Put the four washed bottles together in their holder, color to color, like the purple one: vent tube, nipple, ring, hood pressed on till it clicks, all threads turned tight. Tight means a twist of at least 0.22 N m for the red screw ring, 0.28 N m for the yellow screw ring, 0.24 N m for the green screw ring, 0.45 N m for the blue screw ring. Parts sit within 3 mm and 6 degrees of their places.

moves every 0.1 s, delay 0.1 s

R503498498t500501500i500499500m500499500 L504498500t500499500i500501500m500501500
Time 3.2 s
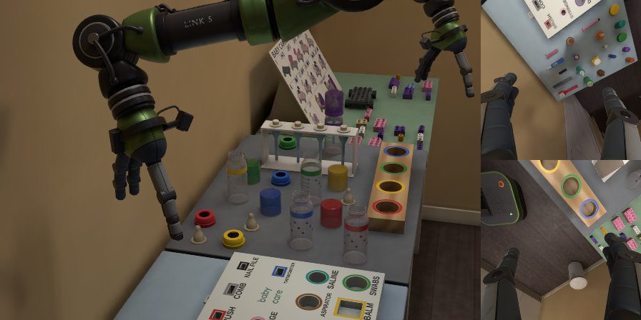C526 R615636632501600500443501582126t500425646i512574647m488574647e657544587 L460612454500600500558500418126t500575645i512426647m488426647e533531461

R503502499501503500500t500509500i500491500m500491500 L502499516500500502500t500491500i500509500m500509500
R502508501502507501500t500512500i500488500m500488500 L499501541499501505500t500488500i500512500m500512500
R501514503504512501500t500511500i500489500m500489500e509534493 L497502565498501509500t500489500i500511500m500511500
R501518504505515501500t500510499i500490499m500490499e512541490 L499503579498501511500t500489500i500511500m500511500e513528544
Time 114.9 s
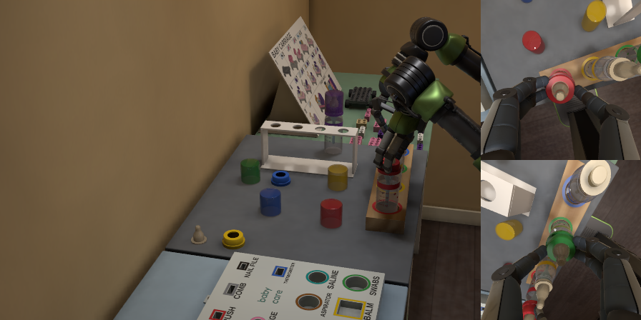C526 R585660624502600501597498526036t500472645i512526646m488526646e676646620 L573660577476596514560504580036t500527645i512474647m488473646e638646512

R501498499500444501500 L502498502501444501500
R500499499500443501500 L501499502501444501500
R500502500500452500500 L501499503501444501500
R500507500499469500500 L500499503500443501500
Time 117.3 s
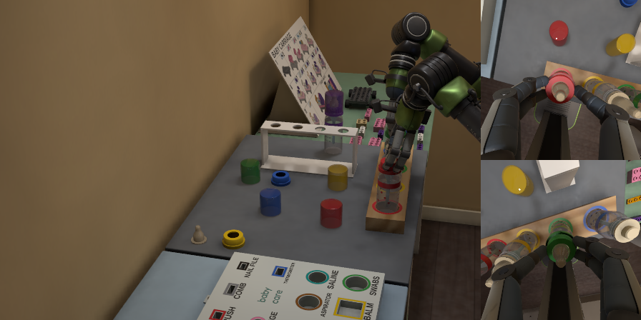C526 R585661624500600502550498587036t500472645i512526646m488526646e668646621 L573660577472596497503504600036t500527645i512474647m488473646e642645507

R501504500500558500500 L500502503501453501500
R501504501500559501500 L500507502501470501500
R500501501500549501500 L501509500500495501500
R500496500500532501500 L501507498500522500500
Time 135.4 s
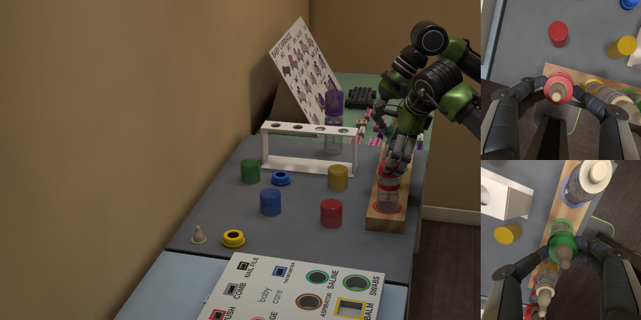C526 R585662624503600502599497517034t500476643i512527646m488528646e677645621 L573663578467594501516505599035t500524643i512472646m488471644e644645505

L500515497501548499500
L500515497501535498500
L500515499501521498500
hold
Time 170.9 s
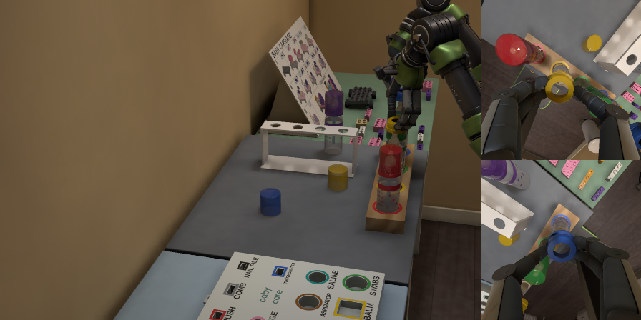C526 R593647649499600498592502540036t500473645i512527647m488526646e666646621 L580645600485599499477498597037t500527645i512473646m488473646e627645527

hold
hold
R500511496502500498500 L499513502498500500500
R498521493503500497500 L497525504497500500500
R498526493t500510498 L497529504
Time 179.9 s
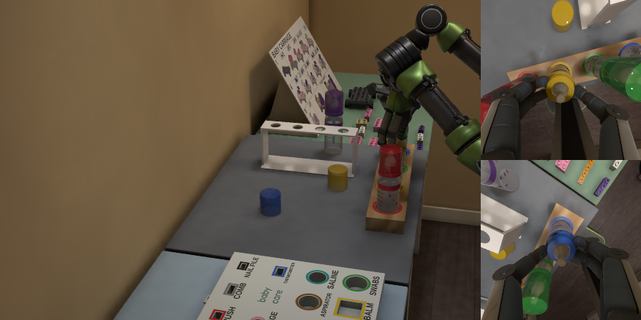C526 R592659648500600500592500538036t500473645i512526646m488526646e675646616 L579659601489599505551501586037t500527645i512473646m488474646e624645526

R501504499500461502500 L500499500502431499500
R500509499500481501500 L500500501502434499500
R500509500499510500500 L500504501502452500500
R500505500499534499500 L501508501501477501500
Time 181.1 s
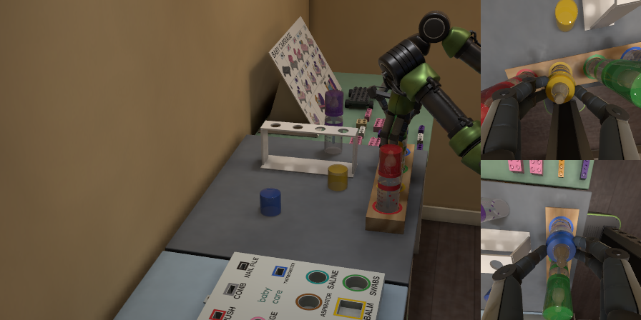C526 R592661648500600499599500487036t500473645i512526646m488526646e679645615 L580661601489599506560502580036t500527645i512474646m488474646e626645525

hold
hold
hold
hold
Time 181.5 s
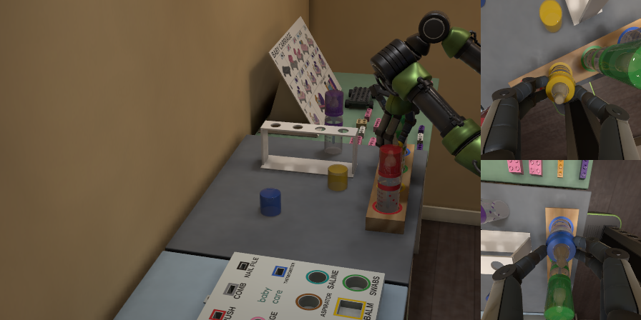C526 R592661648500600499599500486036t500473645i512526646m488526646e680645615 L579661601490599508572502569036t500527645i512474646m488474646e623645527

R501498500499501501500 L501499498502501502500
R502494500499498501500 L501495498503497504500
R502494500499483501500 L502495498503479504500
R501495499500465501500 L502496499502457502500
R501497499500451501500 L503497500501441500500
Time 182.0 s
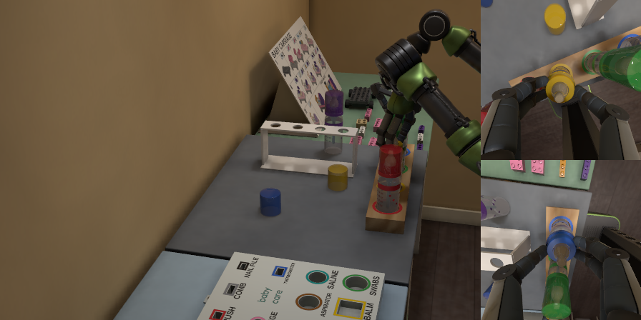C526 R592660648500600498600500495036t500473645i512526646m488526646e679645615 L579660601486599509564502577037t500527645i512473646m488474646e625645525

R501498499500445502500 L502498501501433499500
R501499499500443502500 L501499502502431499500
R500500500501445502500 L500500502502434500500
R500504500501460501500 L500504502502452500500
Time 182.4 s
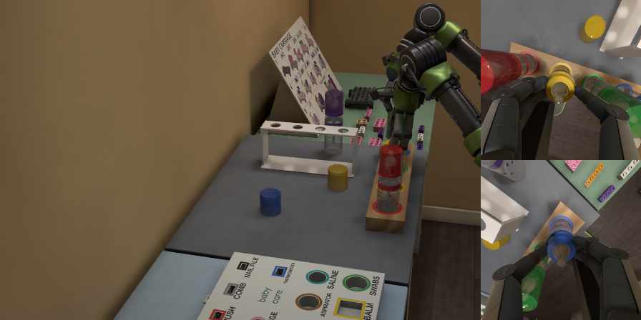C526 R593660648500600498585501553036t500473645i512526646m488526646e673646617 L580660601485599498495502600037t500527645i512473646m488474646e630646521

R500508499500481501500 L501508501501477501500
R501508499499510500500 L501508499500512501500
R501505499499534499500 L502506497499541501500
R501504499499550499500 L501506496499560501500
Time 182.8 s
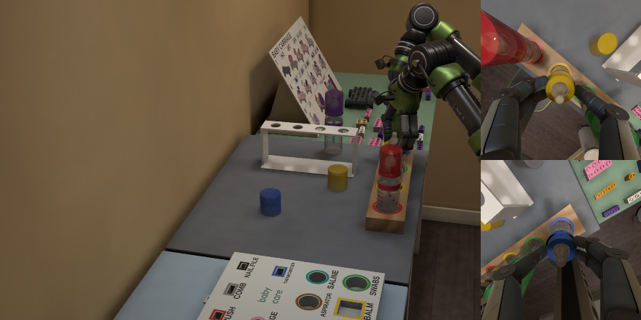C526 R593661648499600499574502567036t500473645i512526646m488526646e669646619 L580661601485599495474501597036t500527645i512473646m488474646e630646521

R500504500499557499500 L501505497499568501500
R500504500499559499500 L500505497499571501500
R500503501499556499500 L500504498499568501500
R500499500499541500500 L500500498500550500500
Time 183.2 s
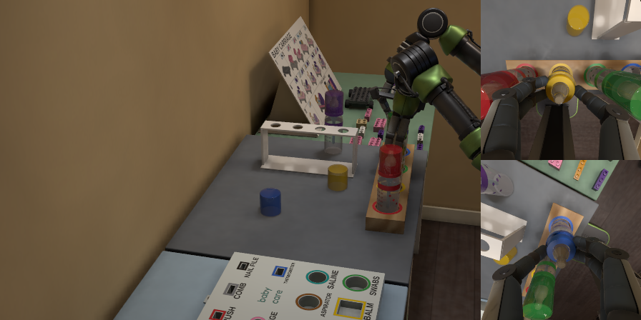C526 R593661648500600498599500513036t500473645i512526646m488526646e676645615 L580661601483598506545503589036t500527645i512473646m488474645e629646521

R501494500500520501500 L500495499500525499500
R501494500501491501500 L500494499500490499500
R501495499501468501500 L501495500501461499500
R501497499501452501500 L502497500501441499500
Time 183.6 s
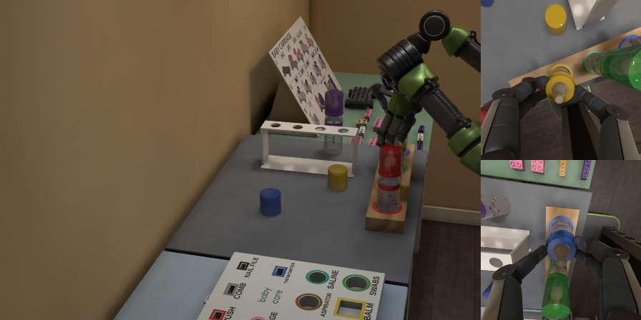C526 R593660648500600498600500495036t500473645i512526646m488526646e679645615 L579660601485599509564503577036t500527645i512473647m488473646e625646525

R501498498501445502500 L502498501502433499500
R501498499501443502500 L501499502502431499500
R500500500500445502500 L501500502502434500500
R500504500500460501500 L500504502502452500500
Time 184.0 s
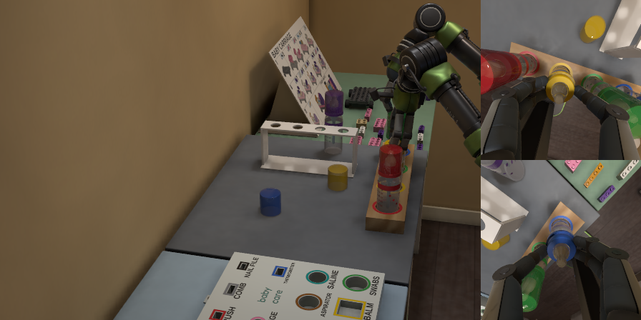C526 R593660647500600499585501553036t500473645i512526646m488526646e673646617 L580660601484599498495501600037t500527645i512473646m488473646e630646521

R500508500500481501500 L501508501501477500500
R500508499500510500500 L501508499500512501500
R501505499499534499500 L502506497499541501500
R501504499499550499500 L502505496499560501500
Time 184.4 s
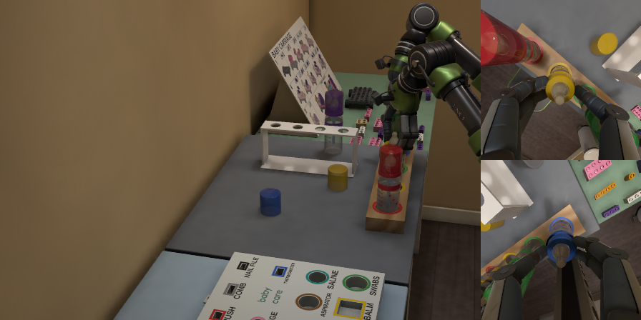C526 R592661648499600499574501567036t500473645i512526646m488526646e669646619 L580661601485599495474501597036t500527645i512473646m488474646e630646521

R501504500499557499500 L501505497499568501500
R500504501499559499500 L500505497499571501500
R500503501499556500500 L499504498499568501500
R500499500499541500500 L500499498500551500500
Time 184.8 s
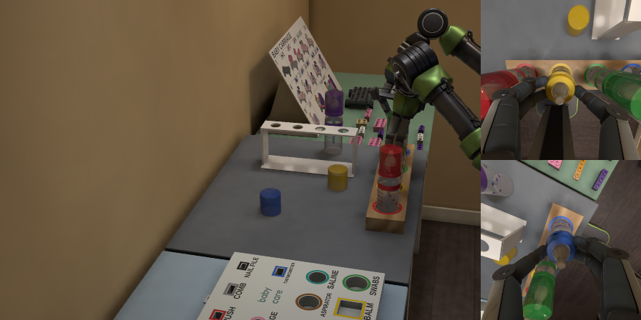C526 R593661648500600498599500513036t500473645i512526646m488526646e676645615 L580661600483598506545503589036t500527645i512473646m488474645e629646521

R501494500500520501500 L500495499500526499500
R501494500500491501500 L501494499500490499500
R501495499501468501500 L501495500500461499500
R501497499501452501500 L502497501501441499500
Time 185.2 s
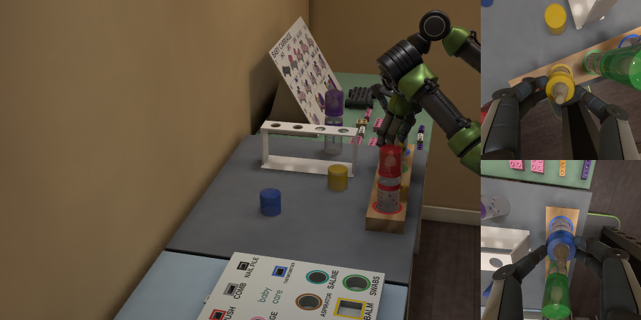C526 R593660648500600497600500495036t500473645i512526646m488526646e679645615 L579661601485599509564503577036t500527645i512473646m488473646e625646525

R501498499501445502500 L502498501502433499500
R500498499501443502500 L501499501502431499500
R500500500501445502500 L501500502502434500500
R500504500501460501500 L500504502502452500500
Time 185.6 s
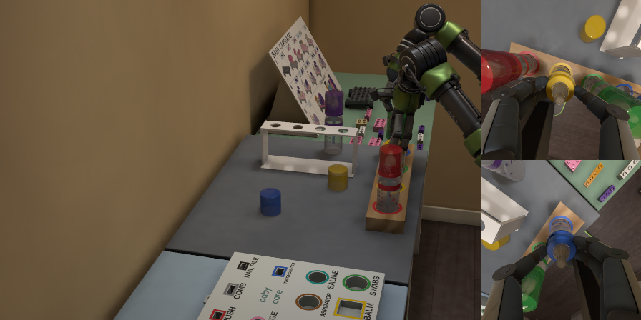C526 R593660648500600498585501552036t500473645i512526646m488526646e673646617 L580660601485599498496502600036t500527645i512473646m488473646e630646521

R500508500500481500500 L501508501501477501500
R501508499499510500500 L501508499500512501500
R501505498499534499500 L502506497499541501500
R501504499499550499500 L501505496499560501500
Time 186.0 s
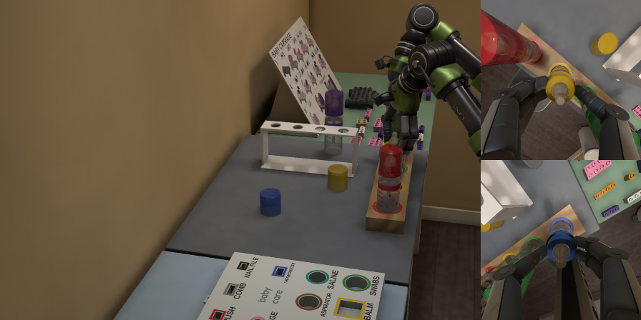C526 R593661648499600499574501567036t500473645i512526646m488526646e669646619 L580661601485599495474501597036t500527645i512473646m488474646e631646520

R500504500499556499500 L501505497499568501500
R500504501499558499500 L500505498499571501500
R500503500499556500500 L500504498499568501500
R501499500500541500500 L500499498500550500500
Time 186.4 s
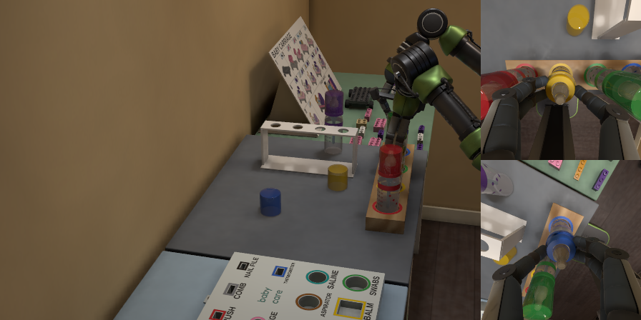C526 R593662648501600498599500513036t500473645i512526646m488526646e676645615 L580662601483598506545503589036t500527645i512473646m488474645e629646521

R501495500500521501500 L500495498500525499500
R501494500500492501500 L500494499500490499500
R501495499501468501500 L501495500500461499500
R501496499501451501500t500510498m500490497 L502496501501441499500
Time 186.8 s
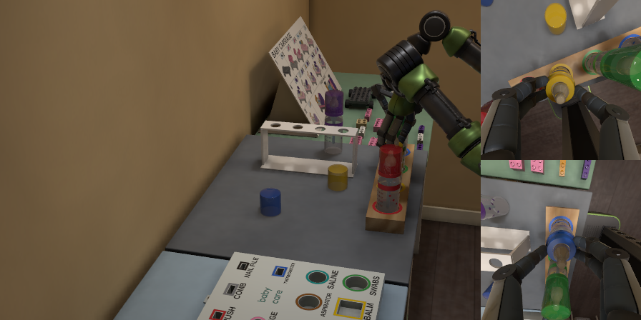C526 R593661648500600497600500494036t500473645i512526646m488526646e679645615 L579661600485599509564503577036t500527645i512473646m488474646e626646524

R501498499501445502500 L502498501502433499500
R500498499501443502500 L501499501502431499500
R500500500501445502500 L501500502502434500500
R500504500500460501500 L500504502502452500500
